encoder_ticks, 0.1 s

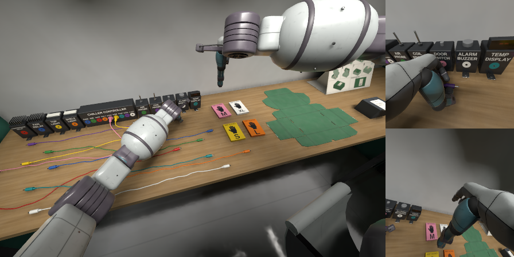R joints 133 74 -108 130 -141 87 -89, 663 -412 369, 29 -19 -94, 77 -53 35, 85, tips 21 -14 152, 22 129 153, 9 54 93. L joints 72 -1 -65 65 13 -61 86, 841 -267 6, 10 -40 -91, -97 -23 0, 9, tips 24 -37 133, 26 -80 135, 9 -54 93. Torso joints 491. Base. Head -27 47. Camera 180 -36 656, 61 -31 -73, -45 -89 0
3562,2895,816,3523,438,3043,1033,85,21,-14,152,22,129,153,9,54,93,2872,2032,1309,2785,2196,1359,3023,9,24,-37,133,26,-80,135,9,-54,93,491,0,0,2048,1741,2583

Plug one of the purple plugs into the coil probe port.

3562,2895,816,3523,438,3043,1033,86,21,-14,152,22,129,153,9,54,93,2866,2031,1308,2780,2188,1366,3027,9,24,-37,133,26,-80,135,9,-54,93,491,0,0,2048,1742,2583
